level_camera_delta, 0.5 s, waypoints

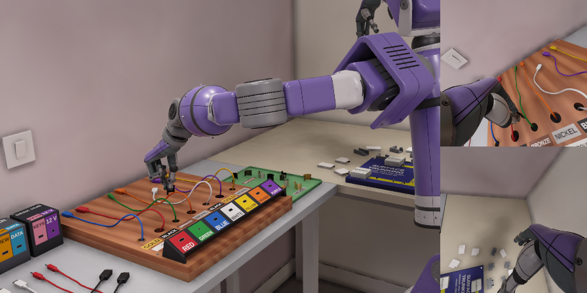R 520 207 1940, 9 88 -47, -22 47 85, 96, tips 15 -12 123, 21 106 124, 4 106 125, -13 107 122. L -164 503 1320, 8 100 -5, 86 -10 -50, 0, tips 15 -39 124, 17 -52 126, 6 -44 67, -10 -41 60. Base. Camera 645, -1 29 96, 100 5 0

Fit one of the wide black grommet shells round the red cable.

R500501500499500499500t500500500 L450498432499505500500t502493498i501505499m500500501r500499499
